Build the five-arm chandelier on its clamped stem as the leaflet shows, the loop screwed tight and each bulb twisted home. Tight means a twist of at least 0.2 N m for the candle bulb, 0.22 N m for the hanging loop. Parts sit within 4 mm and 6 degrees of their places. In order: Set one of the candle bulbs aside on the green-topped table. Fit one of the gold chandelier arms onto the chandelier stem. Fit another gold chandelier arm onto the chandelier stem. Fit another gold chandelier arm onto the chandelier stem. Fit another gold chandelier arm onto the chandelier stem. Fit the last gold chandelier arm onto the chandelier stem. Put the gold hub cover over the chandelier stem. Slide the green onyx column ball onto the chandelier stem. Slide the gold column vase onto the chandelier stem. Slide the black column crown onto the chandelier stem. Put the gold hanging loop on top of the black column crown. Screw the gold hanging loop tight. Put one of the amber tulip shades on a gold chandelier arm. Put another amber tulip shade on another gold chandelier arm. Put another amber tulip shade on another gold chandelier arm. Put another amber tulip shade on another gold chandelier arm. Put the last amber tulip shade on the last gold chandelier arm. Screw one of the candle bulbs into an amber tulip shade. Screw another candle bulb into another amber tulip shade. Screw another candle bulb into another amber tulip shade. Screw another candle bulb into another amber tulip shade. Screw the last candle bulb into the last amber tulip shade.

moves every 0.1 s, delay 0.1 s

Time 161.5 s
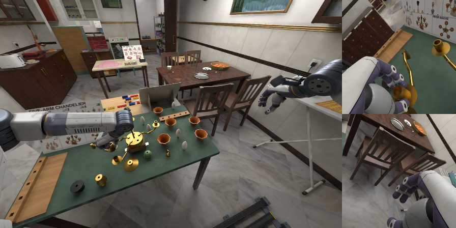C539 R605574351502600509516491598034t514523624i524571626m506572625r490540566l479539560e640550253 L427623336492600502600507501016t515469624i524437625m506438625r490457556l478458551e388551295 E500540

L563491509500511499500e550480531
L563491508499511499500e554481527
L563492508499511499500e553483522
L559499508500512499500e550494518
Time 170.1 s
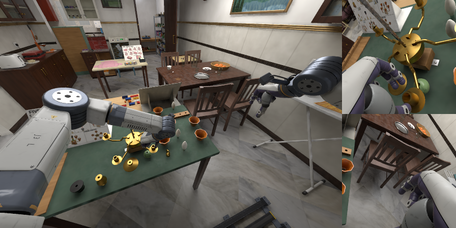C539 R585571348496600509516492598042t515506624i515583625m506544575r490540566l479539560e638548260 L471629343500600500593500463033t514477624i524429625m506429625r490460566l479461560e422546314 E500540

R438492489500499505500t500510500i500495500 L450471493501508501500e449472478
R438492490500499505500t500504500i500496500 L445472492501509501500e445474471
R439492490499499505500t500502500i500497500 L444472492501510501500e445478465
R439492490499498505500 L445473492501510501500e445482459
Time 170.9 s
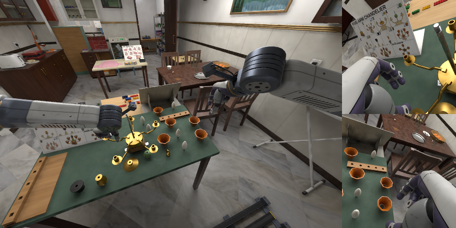C539 R533565339482598509514494599026t515517624i515574625m506544573r490540566l479539559e618537290 L426605336498600503579503439033t514477624i524429625m506429625r490460566l479461560e378532280 E500540

R442500490500499505500m500500501 L445473491501509501500e456525434
R445507491500499505500 L444473491501509502500e465530435
R449517492499499505500 L444472492501510502500e474529436
R454525492499499506500 L446473492501510501500e482531441
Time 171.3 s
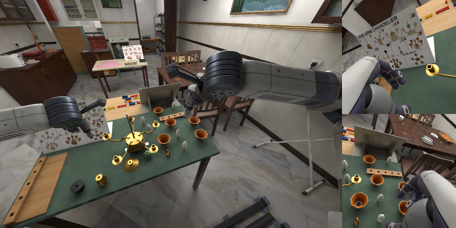C539 R513566335476597508513495599029t515516624i515577625m506544574r490540566l478539560e606534300 L406595333497600504571505430033t514477624i524429625m506429625r490460566l479461560e366540259 E500540

R457533492500498506500 L446473492501509501500
R459540493500498505500 L445472492501509502500
R461546494500499505500 L445473492501510502500
R463549494500499505500 L445473492501510502500
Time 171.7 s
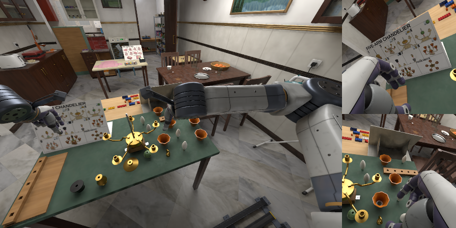C539 R492584332468594507511496599029t515516624i515577625m506544574r490540566l478539560e588543312 L380582329496600506559507420033t514477624i524429625m506429625r490460566l479461560e360556233 E500540

R463550493500499505500e468530513 L451476492501509502500
R463549493500499506500e468531511 L464482494501507501500
R463550494500499506500e468534508 L477488496501504501500
R463549494500499505500
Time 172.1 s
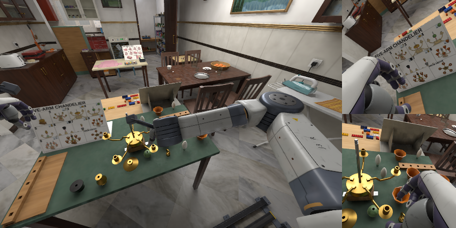C539 R476604329460592506510497599029t515516624i515577625m506544574r490540566l478539560e574556317 L363573327496600508551509414033t514477624i524429625m506429625r490460566l479461560e360561227 E500540

R464550494500499505500 L499500500
R463550494500499505500e467539498 L500500501500500500500
R463550494500499505500e467537495 L500500500
R463550493500499505500e468534493
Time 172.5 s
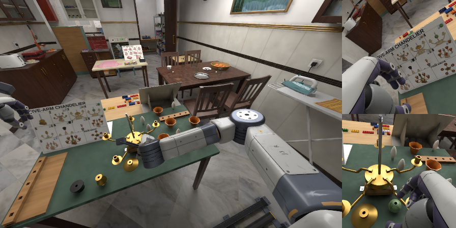C539 R461623326455589505509498600029t515516624i515577625m506544574r490540566l478539560e563569317 L363573326496600508550509414033t514477624i524429625m506429625r490460566l479461560e360561227 E500540

R464549494500499505500e470535490
R464550496500499506500e473543484
R472548504500499506500e485553477
R485546518500500505500e498551475
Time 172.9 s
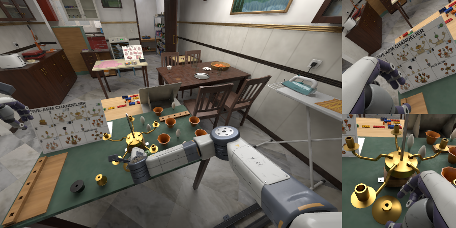C539 R446644324448585504507500600029t515516624i515577625m506544574r490540566l478539560e550584312 L363573326496600508551509414033t514477624i524429625m506429625r490460566l479461560e360561227 E500540

R497540527500500504500e506541477
R504530528501500504500e508526485
R506518520
R504508511500500501500
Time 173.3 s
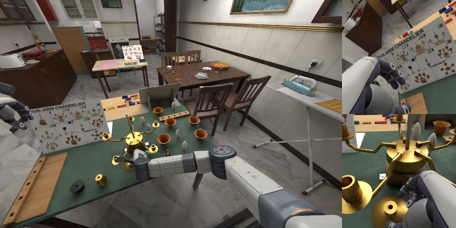C539 R443658333443582503506500600029t515516624i515577625m506544574r490540566l478539560e550601304 L363573326496600508551509414033t514477624i524429625m506429625r490460566l479461560e360561227 E500540

hold
R501500501
hold
hold
R498503501
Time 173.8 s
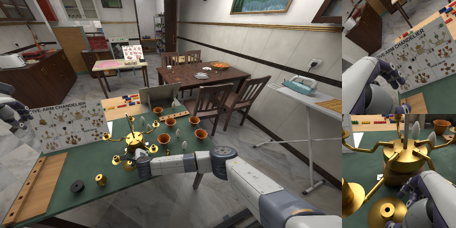C539 R444659335443582503506500600029t515516624i515577625m506544574r490540566l478539560e551602303 L363573326496600508551509414033t514477624i524429625m506429625r490460566l479461560e360561227 E500540

R495507501
R491512501e490511491
R488515501e488516486
R490513501e490515486
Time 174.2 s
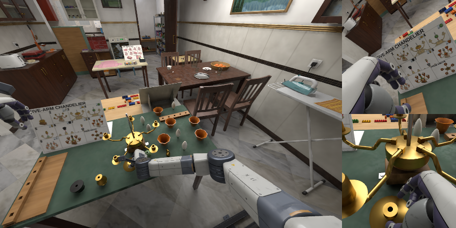C539 R441664335443582503506500600029t515516624i515577625m506544574r490540566l478539560e547606300 L363573326496600508551509414033t514477624i524429625m506429625r490460566l479461560e360561227 E500540

R495507501e494511490
R498503500
hold
hold
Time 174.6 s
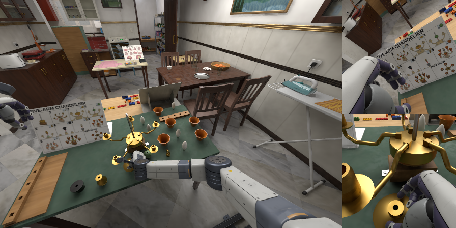C539 R439666335443582503506500600029t515516624i515577625m506544574r490540566l478539560e546609297 L363573326496600508551509414033t514477624i524429625m506429625r490460566l479461560e360561227 E500540

Rt500506500i500495500
Rt500512500i500489500
Rt500512500i500489500
Rt500504500i500495500
Rt500503499i500497499m500500499r500500499l500500499
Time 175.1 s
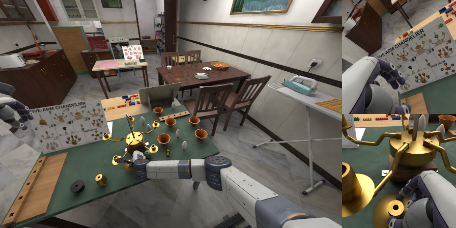C539 R439666335443582503506500600015t515526624i515568625m506544574r490540566l478539560e546609297 L363573326496600508551509414033t514477624i524429625m506429625r490460566l479461560e360561227 E500540

Rt501508498i501492498m500500497r500500497l501500497
Rt501512497i502488497
Rm500500497r500500497l501501497
Rt501513497i501488497m500500497r500500497l501500497
R500497500i501488497m500500497r500500497l500500498
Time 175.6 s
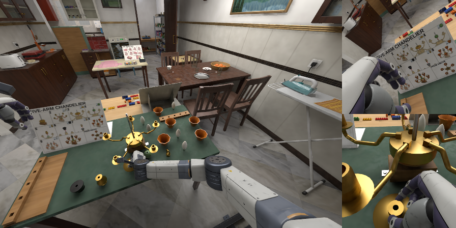C539 R439666335443582503506500600013t515527624i516567625m506544570r490540562l479540556e546609297 L363573326496600508551509414033t514477624i524429625m506429625r490460566l479461560e360561227 E500540

R503495500m500500497r500500497l500500498e505505497
R514495500m500500497r500500497l500500498e516510494
R524498499e526508496
R524498498i502487497m500500497r500501498l500501498e525503499
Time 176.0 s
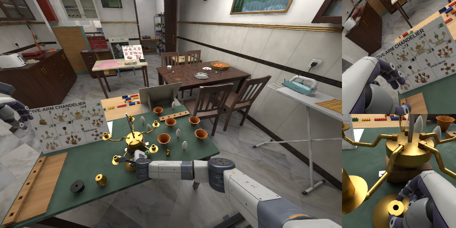C539 R445664335443582503506500600013t515527624i515567625m507544566r490540559l479539553e552611296 L363573326496600508551509414033t514477624i524429625m506429625r490460566l479461560e361561227 E500540

R518499499e518501500
R509500499e509500500
Rm500501498r499501499l500501499
hold
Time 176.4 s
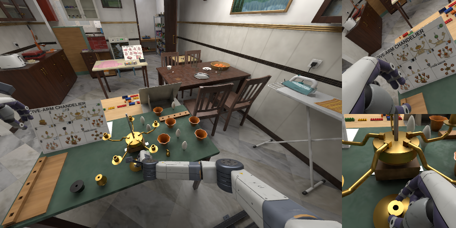C539 R449664335443582503506500600013t515527624i515567625m507544564r490541557l478541552e557612296 L363573326496600508551509414033t514477624i524429625m506429625r490460566l479461560e360561227 E500540

hold
R501489492r500501499
R503477484500499500500
R504461479500498500500e512491508
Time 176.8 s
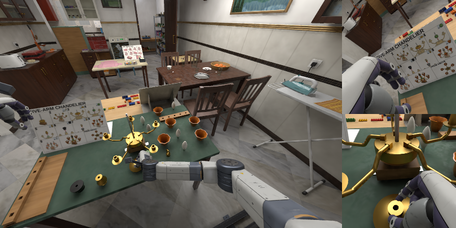C539 R450660331443582503505500600013t515527624i515567625m507545563r490542556l478541551e558611296 L363573326496600508551509414033t514477624i524429625m506429625r490460566l479461560e360561227 E500540

R505450480500497500500e512485512
R505441489500497500500e509479517
R504437500500497500500e506474520
R504435506500497500500e504470521
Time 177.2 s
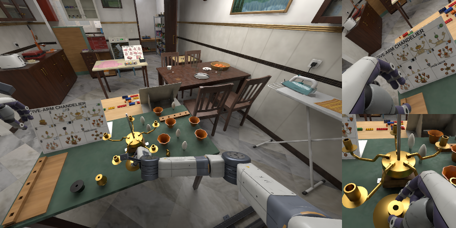C539 R452636327443582501502500600013t515527624i515566625m507545563r490542556l478541551e562603303 L363573326496600508551509414033t514477624i524429625m506429625r490460566l479461560e360561227 E500540

R504434508500497500500e502467520
R504434508500497500500e501465519 L500500500
R504434507500497500500e500465517
R504435507500497500500e498466515
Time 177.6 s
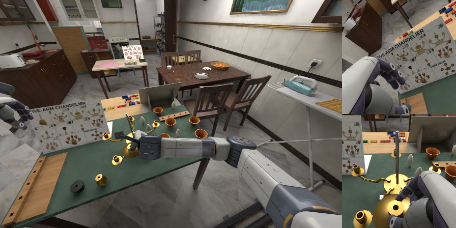C539 R454609330443582499498500600013t515527624i515566625m507545563r490542556l478541551e563589310 L363573326496600508551509414033t514477624i524429625m506429625r490460566l479461560e360561227 E500540

R504435507500497500500e497464514
R504436508e497463513
R503438509500498500500e497463511
R502448514500497500500
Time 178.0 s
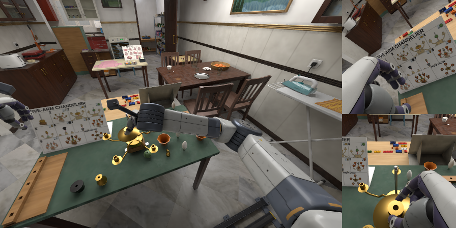C539 R455582333443582497495500600013t515527624i515566625m507545563r490542556l478541551e562574316 L363573326496600508551509414033t514477624i524429625m506429625r490460566l479461560e360561227 E500540

R500461521500497500500
R497479531499497500500
R494494539500497500500
R491510547500498500500
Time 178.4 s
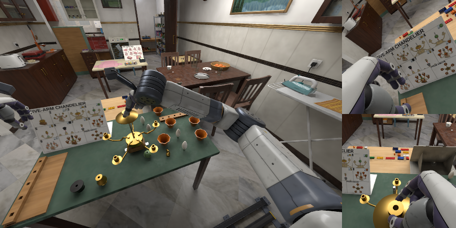C539 R454571345443582494490500599013t515527624i515566625m507545563r490542556l478541551e560567317 L363573326496600508551509414033t514477624i524429625m506429625r490460566l479461560e360561227 E500540

R488522552500498501500
R484529550500498501500e484506499
R481531544501498500500
R477526526501498500500
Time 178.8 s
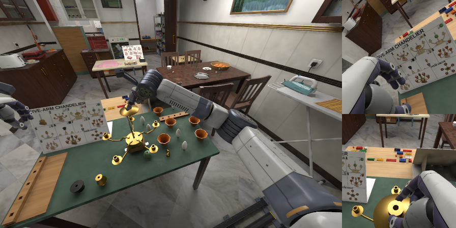C539 R448582365443582491486501599013t515527624i515566625m507545563r490542556l478541551e553569317 L363573326496600508551509414033t514477624i524429625m506429625r490460566l479461560e360561227 E500540

R476520507e482497499
R484511498e491491501
Re497495501
hold
